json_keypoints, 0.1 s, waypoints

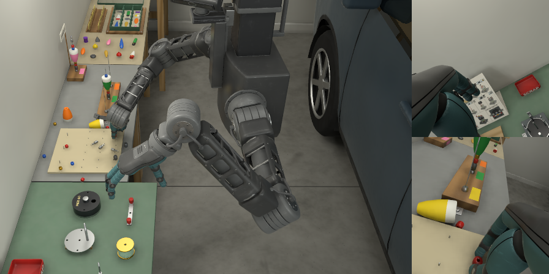R 469 -290 25, 23 -7 -97, -29 -96 0, 4, tips 15 33 124, 15 60 126, 7 43 74, -10 40 66. L 382 529 551, 0 0 -100, -100 0 0, 96, tips 15 12 123, 21 -106 124, 4 -106 125, -13 -107 122. Base. Camera 375 1339 1389, -14 -75 -65, -99 15 4
{"right": {"points": [441.8, -282.2, 141.8, 472.7, -278.9, 25.2, 465.8, -301.4, 25.2], "thumb": [14.7, 33.1, 124.1], "index": [15.5, 60.0, 126.1], "middle": [6.6, 43.2, 73.9], "ring": [-9.9, 40.5, 65.7]}, "left": {"points": [382.2, 528.7, 671.5, 324.2, 528.8, 551.5, 440.2, 528.7, 551.5], "thumb": [15.0, 12.0, 123.1], "index": [21.1, -105.6, 124.2], "middle": [4.0, -106.2, 125.3], "ring": [-12.6, -106.9, 121.5]}, "base": [0.0, 0.0, 0.000]}

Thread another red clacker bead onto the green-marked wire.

{"right": {"points": [442.5, -281.5, 141.4, 472.0, -279.6, 24.6, 466.2, -299.4, 24.6], "thumb": [15.7, 36.0, 123.5], "index": [16.5, 56.0, 125.1], "middle": [6.6, 43.2, 70.9], "ring": [-9.9, 40.5, 62.7]}, "left": {"points": [381.9, 528.9, 671.4, 323.9, 529.0, 551.4, 439.9, 528.9, 551.4]}, "base": [-0.1, 0.2, 0.000]}
